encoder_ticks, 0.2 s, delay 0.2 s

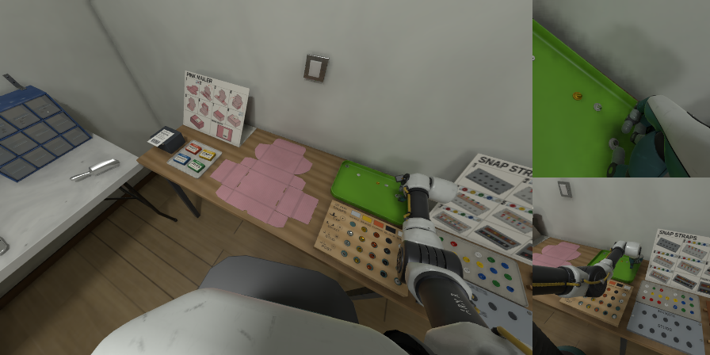R joints 36 24 48 18 -49 2, 587 -481 817, 0 1 -100, 96 -29 0, 11, tips 17 28 106, 17 65 108, 7 44 74, -10 40 66, -22 39 60. Torso joints 404. Base. Camera 69 10 1498, 58 13 -80, 20 -98 -1
2454,2316,2593,2256,1496,2068,11,17,28,106,17,65,108,7,44,74,-10,40,66,-22,39,60,404,0,0,2048

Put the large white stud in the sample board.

2471,2307,2530,2257,1542,2050,11,18,29,107,18,65,108,7,44,75,-10,40,66,-21,39,59,404,0,0,2048
